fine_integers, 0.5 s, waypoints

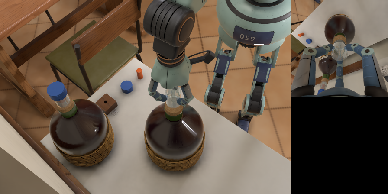R 541 -178 341, -2 0 -100, 100 5 -2, 34, tips 0 -26 146, 22 13 146, -19 12 146. Base. Camera 939 -53 980, -49 -25 -84, -32 94 -9
54072,-17808,34084,-21517,-22693,123,3381,0,-2591,14617,2247,1303,14586,-1928,1221,14631,0,0,0

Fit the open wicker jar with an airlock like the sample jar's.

54070,-17818,31646,-21520,-22696,122,1855,0,-1210,14036,641,396,13879,-233,118,13733,-1,7,-1
